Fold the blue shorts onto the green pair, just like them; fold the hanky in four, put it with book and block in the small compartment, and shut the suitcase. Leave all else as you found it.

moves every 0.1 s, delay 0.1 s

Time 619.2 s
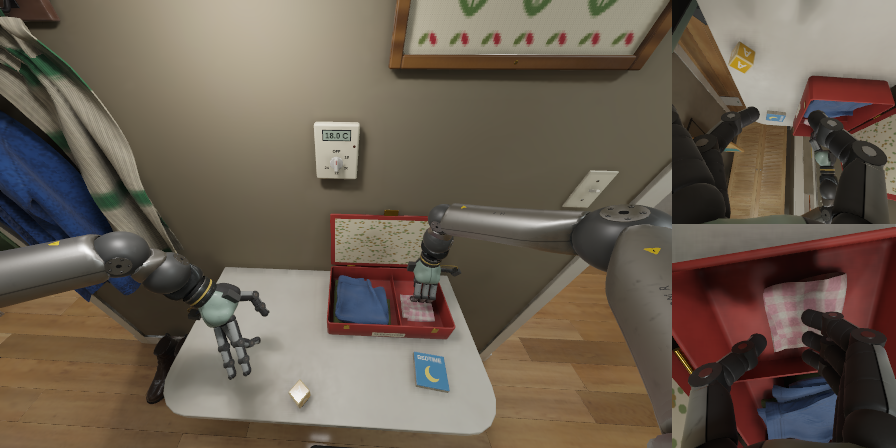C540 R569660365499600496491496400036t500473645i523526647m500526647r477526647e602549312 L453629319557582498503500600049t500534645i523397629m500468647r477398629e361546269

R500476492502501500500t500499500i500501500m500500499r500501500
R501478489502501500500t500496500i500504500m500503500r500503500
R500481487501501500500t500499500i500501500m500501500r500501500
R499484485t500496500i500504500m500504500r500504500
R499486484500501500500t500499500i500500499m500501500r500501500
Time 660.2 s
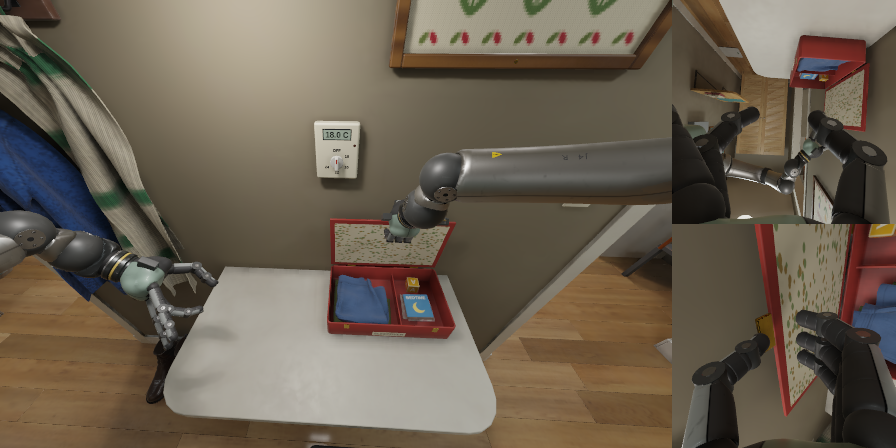C539 R542599378503573568498568427026t500476646i523520646m500520646r477520646e604520304 L425608325582557498503500600049t500534645i523397629m500468647r477398629e356552250

R501502491498500500500t500507498
R501502493
R501502495
hold
hold
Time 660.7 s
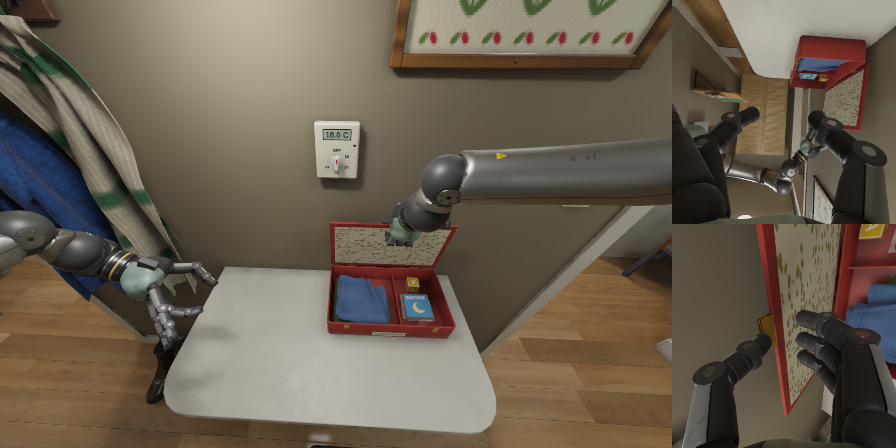C539 R541599375503574567498567426024t500478645i523520646m500520646r477520646e605519303 L425608325582557498503500600049t500534645i523397629m500468647r477398629e356552250

Rt500505499
R501500499498500500500
R501497499
R501496504498500501500
R501496509497500501500
R501498510t500499500
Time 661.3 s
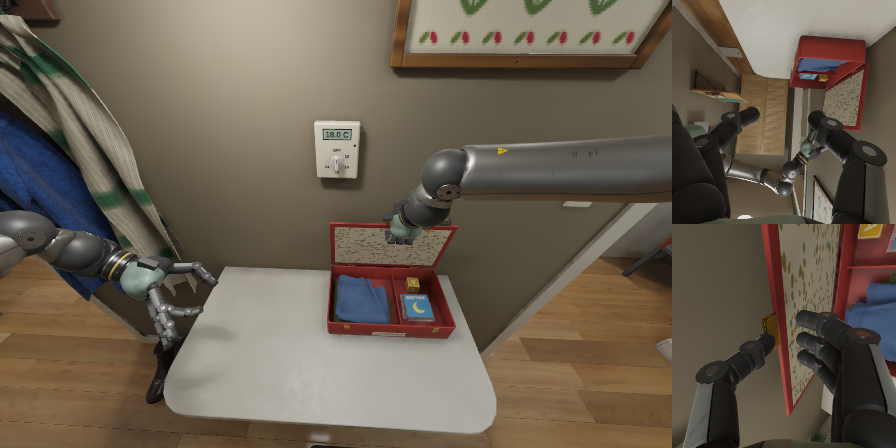C539 R542598376502576565497565424020t500482644i523520646m500520646r477520646e605519303 L425608325582557498503500600049t500534645i523397629m500468647r477398629e356552250

R501501509498500500500
R501505506497500500500t500497501
R501509504t500497501
R501512501497499500500
R501514500
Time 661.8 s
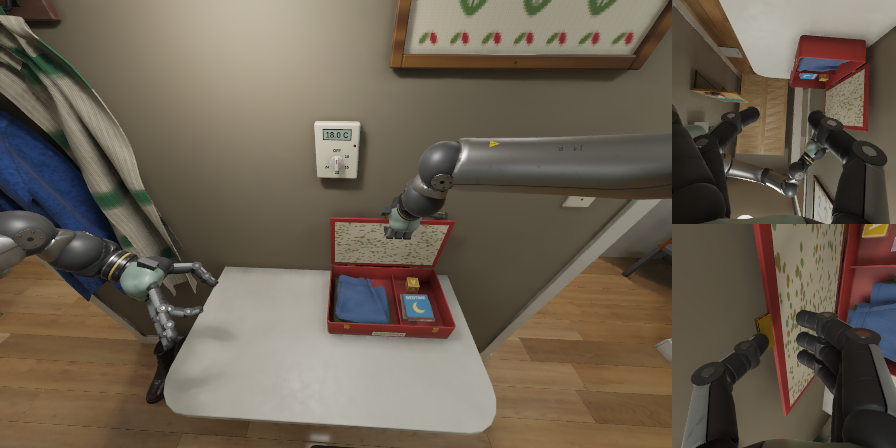C539 R542599381502578563497563422029t500474646i523520646m500520646r477520646e603520305 L425608325582557498503499600049t500534645i523397629m500468647r477398629e356552250

R501512499497500500500t500507499
Rt500512498
Rt500516497
Rt500518496
Rt500520496
Rt500521495
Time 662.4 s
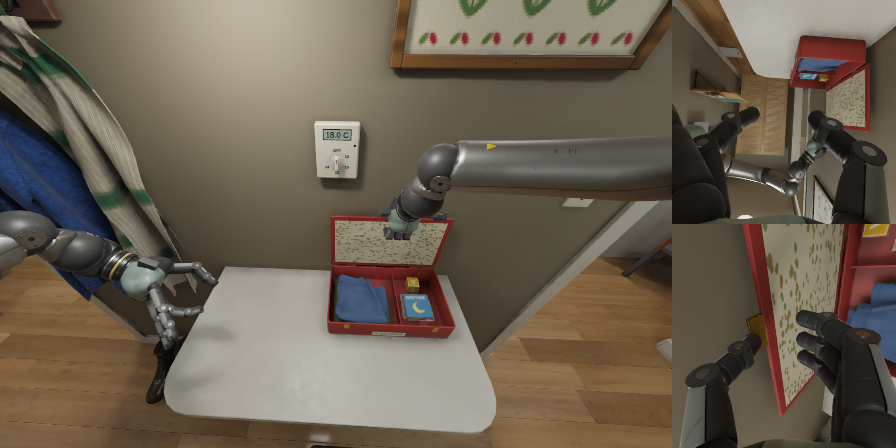C539 R542600382502578563497563422034t500468646i523520646m500520646r477520646e603521306 L425608325582557498503500600049t500534645i523397629m500468647r477398629e356552251

Rt500523495
Rt500523494
Rt500523494
R501510498t500523493
R501507498t500523493
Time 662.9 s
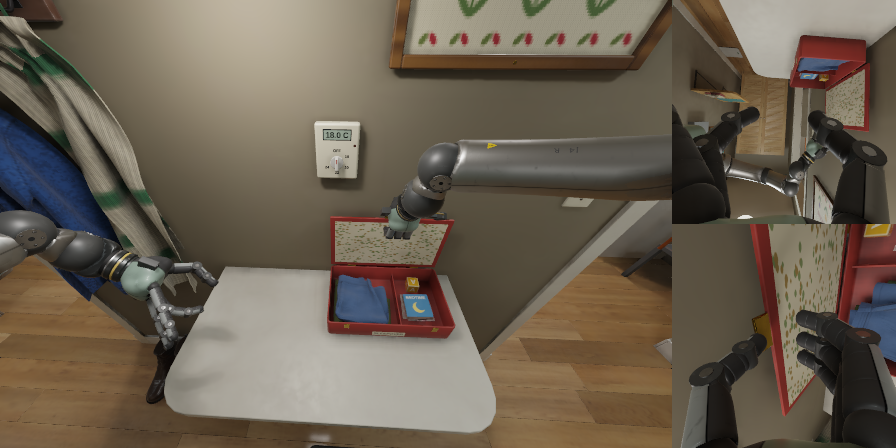C539 R542599382502577564497564423029t500474646i523520646m500520646r477520646e603521306 L425608325582557498503499600049t500534645i523397629m500468647r477398629e356552251

R501504498t500512497i500501500m500501500r500501500
R501501497t500509498
R501498497t500504499i500503500m500503500r500503500
R501495498t500503499i500502500
R501493501500499500500t500501499
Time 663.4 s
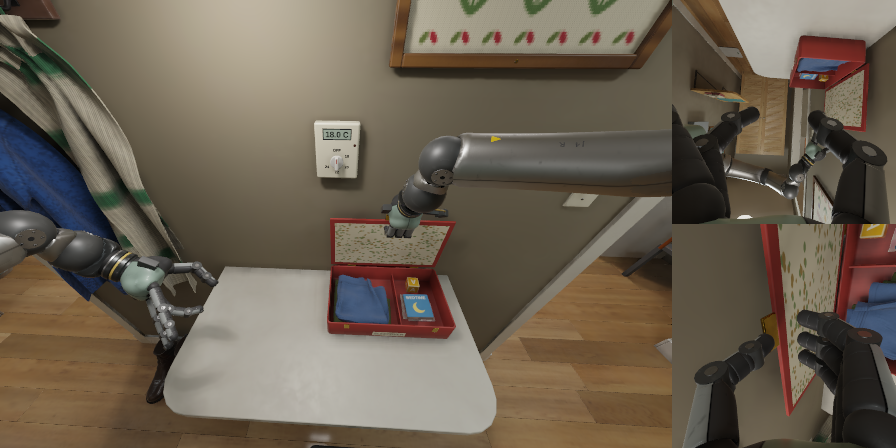C539 R542598381502579561497561421022t500482644i523522646m500522646r477522646e603520304 L425608325582557498503500600049t500534645i523397629m500468647r477398629e356552250

R501493504503499500500t500496500
R502496507504500500500t500494501
R502500510504500500500t500494501e498501502
R502503511504500500500t500496501
R501504509504500500500t500497501
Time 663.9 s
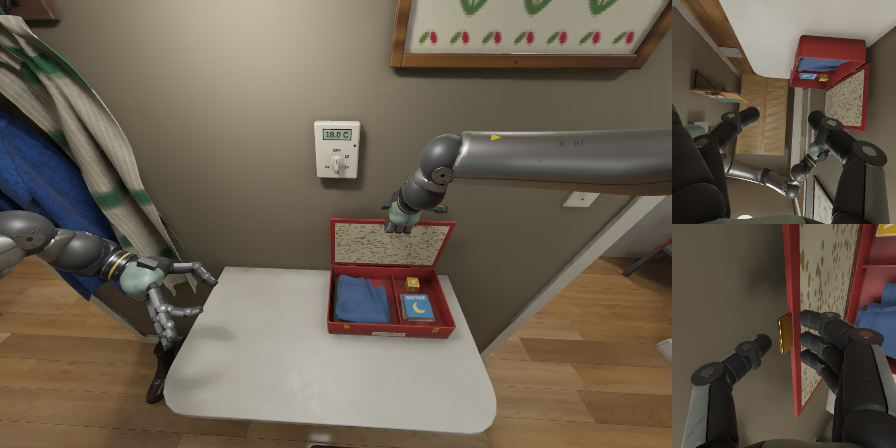C539 R542596385502576565498565424028t500477644i523523646m500523646r477523646e603519304 L425608325582557498503500600049t500534645i523397629m500468647r477398629e356552250

R501504504
hold
R502500498
hold
hold
